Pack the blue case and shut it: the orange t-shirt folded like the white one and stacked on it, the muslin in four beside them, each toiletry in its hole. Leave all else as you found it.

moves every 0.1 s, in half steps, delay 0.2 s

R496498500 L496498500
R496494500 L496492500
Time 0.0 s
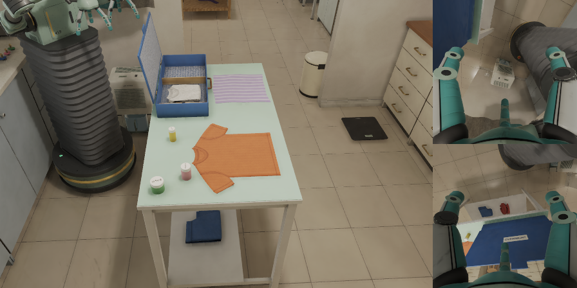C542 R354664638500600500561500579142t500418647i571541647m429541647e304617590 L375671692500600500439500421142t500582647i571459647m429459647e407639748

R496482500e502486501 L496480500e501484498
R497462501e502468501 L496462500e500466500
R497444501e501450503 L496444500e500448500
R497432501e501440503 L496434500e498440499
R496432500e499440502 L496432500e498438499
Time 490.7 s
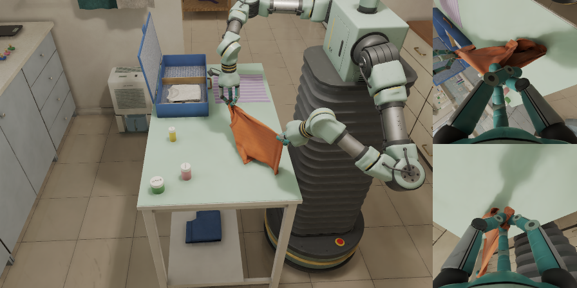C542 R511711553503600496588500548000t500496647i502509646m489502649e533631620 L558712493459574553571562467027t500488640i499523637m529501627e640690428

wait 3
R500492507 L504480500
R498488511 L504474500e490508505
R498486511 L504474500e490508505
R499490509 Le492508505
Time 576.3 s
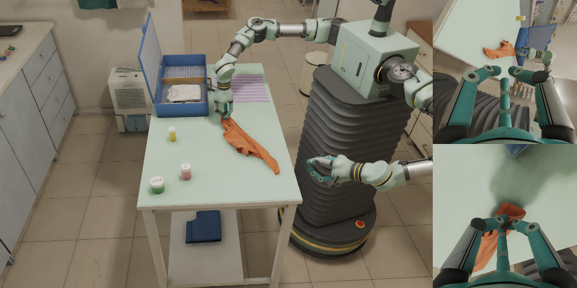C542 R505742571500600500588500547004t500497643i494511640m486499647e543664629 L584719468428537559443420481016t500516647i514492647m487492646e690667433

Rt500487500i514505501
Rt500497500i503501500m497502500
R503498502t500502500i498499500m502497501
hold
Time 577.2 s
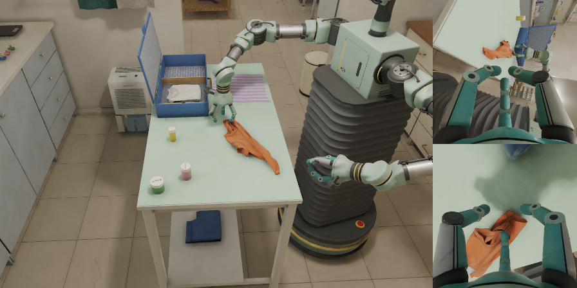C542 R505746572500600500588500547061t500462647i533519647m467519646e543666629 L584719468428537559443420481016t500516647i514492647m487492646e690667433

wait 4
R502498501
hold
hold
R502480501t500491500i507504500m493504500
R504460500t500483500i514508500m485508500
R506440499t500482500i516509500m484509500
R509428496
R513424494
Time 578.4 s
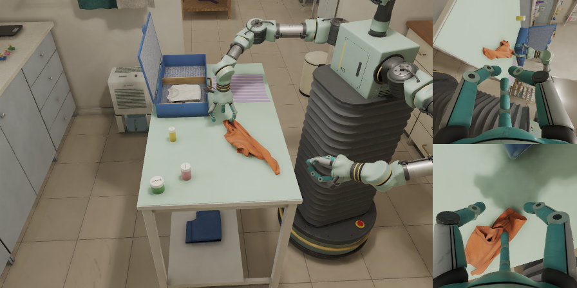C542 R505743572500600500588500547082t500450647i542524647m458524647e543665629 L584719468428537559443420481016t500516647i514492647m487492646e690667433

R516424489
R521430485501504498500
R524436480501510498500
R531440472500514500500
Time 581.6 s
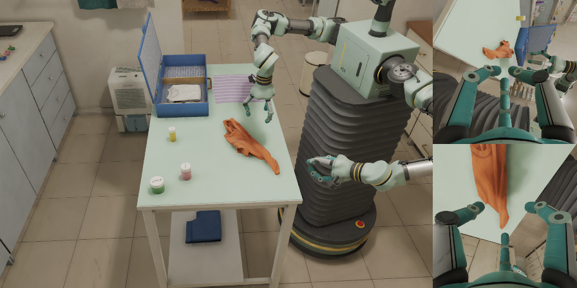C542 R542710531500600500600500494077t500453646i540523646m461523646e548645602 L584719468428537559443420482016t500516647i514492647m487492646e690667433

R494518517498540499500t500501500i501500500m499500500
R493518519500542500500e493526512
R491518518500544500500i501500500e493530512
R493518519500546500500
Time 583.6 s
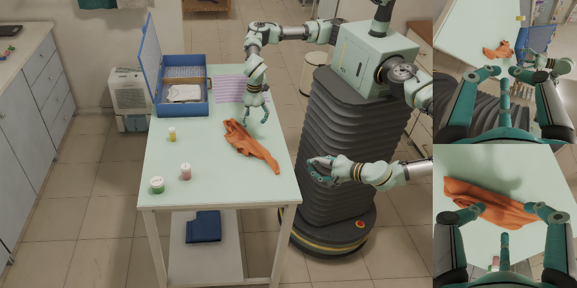C542 R535727543500600500530500405075t500454647i539522646m461523646e544662613 L584719468428537559443420481016t500516647i514492647m487492646e691667433

R498508511500522500500
R500504507500516500500
R500500504
hold
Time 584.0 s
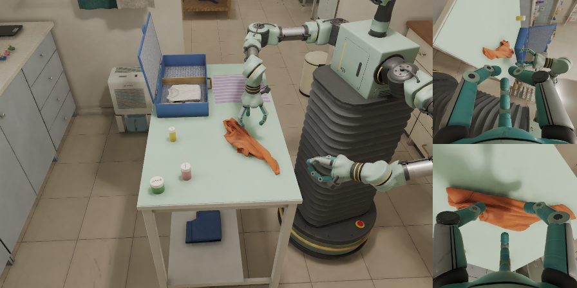C542 R534729545500600500516500401075t500454647i539522646m461523646e544664615 L584719468428537559443420481016t500516647i514492647m487492646e691667433

R501498503
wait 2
R493500515
R484504525
R473510540
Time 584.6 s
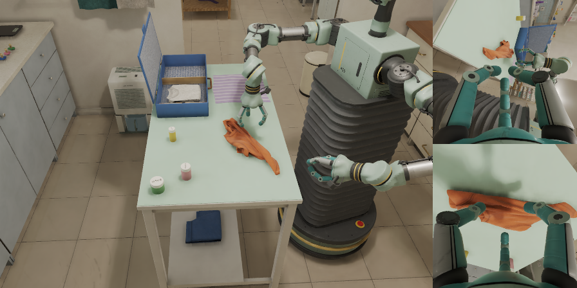C542 R534729545500600500514500401075t500454647i539522646m461523646e543664615 L584719468428537559443420481016t500516647i514492647m487492646e691667433

R469514546
R467520550
R467526550
R468534548
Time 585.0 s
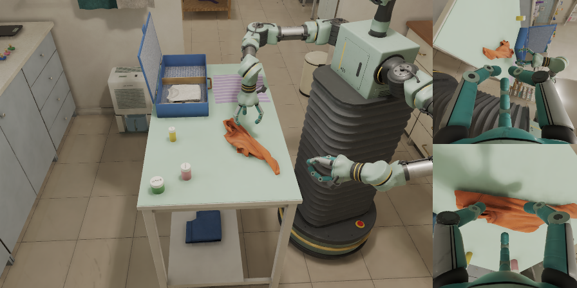C542 R530731551500600500514500401075t500454647i539522646m461523646e543665619 L584719468428537559443420481016t500516647i514492647m487492646e691667433

R470538545
R474542538
R479544534
R483546527
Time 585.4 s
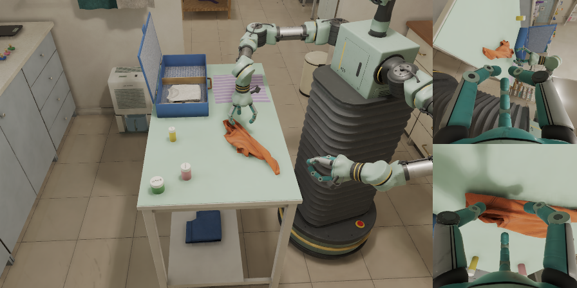C542 R524737558500600500514500401075t500454647i539522646m461523646e543668625 L584719468428537559443420481016t500516647i514492647m487492646e691667433

R486548522
R492546516
R494540513499500502500
R497526508
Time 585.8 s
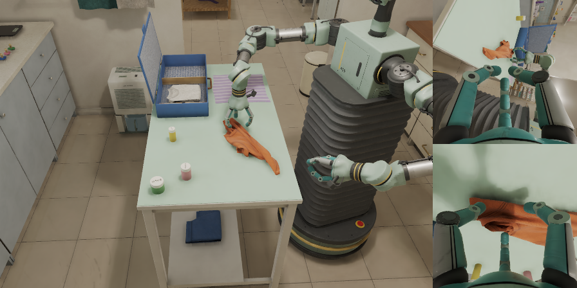C542 R521745562501600500514500401075t500454647i539522646m461523646e543673628 L584719468428537559443420481016t500516647i514492647m487492646e691667433

R499514506
hold
hold
hold
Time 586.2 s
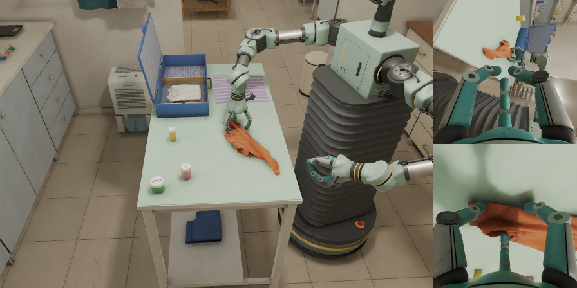C542 R521749563500600500514500401075t500454647i539522646m461523646e544676629 L584719468428537559443420481016t500516647i514492647m487492646e691667433

Rt500504500i496498500m504498500
Rt500505500
Rt500505500i496498500m504498500
Rt500505500i496498500m504498500
Rt500505500i496498500m504498500
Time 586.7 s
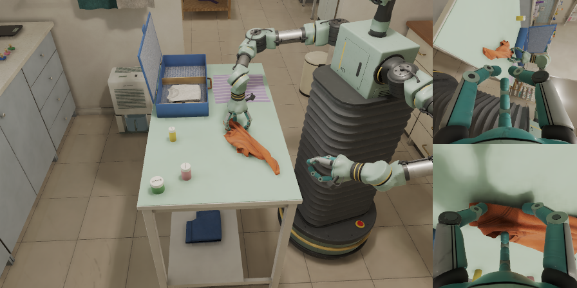C542 R521749563500600500514500401068t500458647i536521646m463521646e544676629 L584719468428537559443420481016t500516647i514492647m487492646e691667433

Rt500505500i496498500m504497500
Rt500505500i496498500m504497500
Rt500505500i496497500m504497500
Rt500505500i496497500m504498500
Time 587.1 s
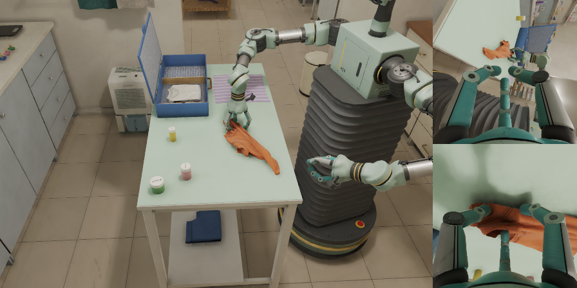C542 R521749563500600500514500401058t500464647i532519647m468519647e544676629 L584719468428537559443420481016t500516647i514492647m487492646e691667433

Rt500505500i496498500m504498500
Rt500505500i496498500m504498500
Rt500505500i496498500m504498500
Rt500505500i496498500m504498500
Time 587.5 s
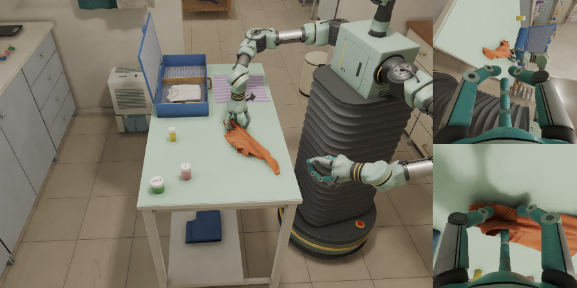C542 R521749563500600500514500401047t500470647i528516647m472516647e544676629 L584719468428537559443420481016t500516647i514492647m487492646e691667433

Rt500505500i496498500m504497500
Rt500505500i496498500m504497500
Rt500505500i496497500m504497500
Rt500505500i496497500m505497500
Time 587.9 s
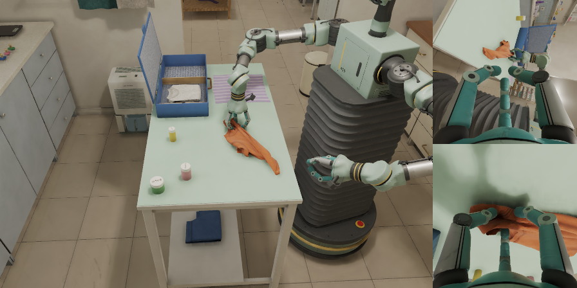C542 R521749563500600500514500401036t500476647i523514647m476514647e544676629 L584719468428537559443420481016t500516647i514492647m487492646e691667433

Rt500505500i496497500m505497500
Rt500505500i495498500m505497500
Rt500505500i495498500m505497500
Rt500506500i495497500m505497500
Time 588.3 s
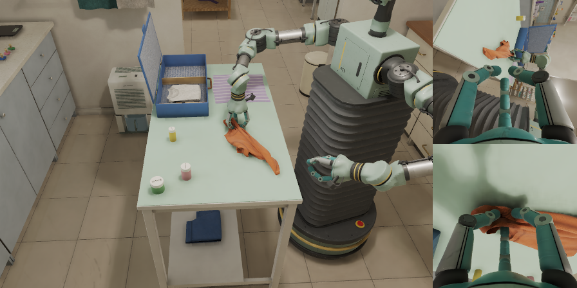C542 R521749563500600500514500401025t500482647i519510647m481511647e544676629 L584719468428537559443420481016t500516647i514492647m487492646e691667433

Rt500506500i495497500m506497500
Rt500506499i495497499m506497499
Rt500506500i495497500m507496499
Rt500506500i495497500m507496499
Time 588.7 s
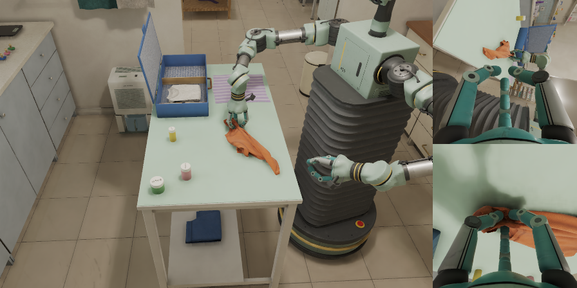C542 R521749563500600500514500401014t500489647i514508647m485509648e544676629 L584719468428537559443420481016t500516647i514492647m487492646e691667433

Rt500506500i495497500m507496499
Rt500507499i493496499m504498498
Rt500503498i492496498
Rt500505498i495497498m506496497
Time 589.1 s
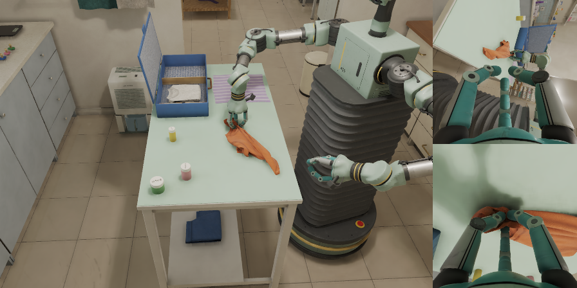C542 R521749563500600500514500401007t500493649i511506648m487508649e544676629 L584719468428537559443420481016t500516647i514492647m487492646e691667433

Rt500508496i491495495m511493495
Rt500512494i487492492m515491492
Rt500513493i486492491m516490491
Rt500512494
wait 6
R503484499500498500500t500516491i481488488m520487488
R504470498t500520488i477486483m525484483
R506452494500496500500i476485483
R507442493500494500500m525484483
